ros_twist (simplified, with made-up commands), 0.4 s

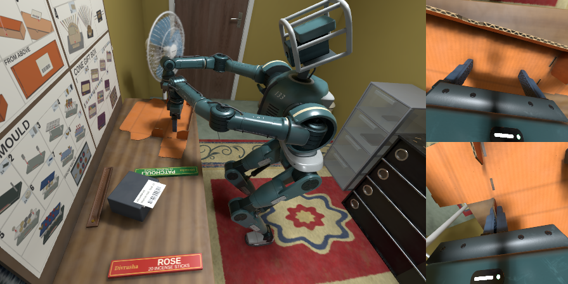R 576 -281 26, -7 1 -100, 11 99 0, 2. L 528 -84 15, 1 0 -100, 9 100 0, 100. Base. Camera 463 786 634, -11 -76 -64, -99 5 11

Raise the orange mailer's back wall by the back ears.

right_twist: {linear: {x: -0.019, y: 0.002, z: 0.016}, angular: {x: -0.06, y: -0.63, z: 0.00}}
right_gripper: {position: 0.000}
left_twist: {linear: {x: 0.000, y: 0.000, z: 0.000}, angular: {x: 0.00, y: 0.00, z: 0.00}}
left_gripper: {position: 0.100}
cmd_vel: {linear: {x: 0.000, y: 0.000}, angular: {z: 0.000}}
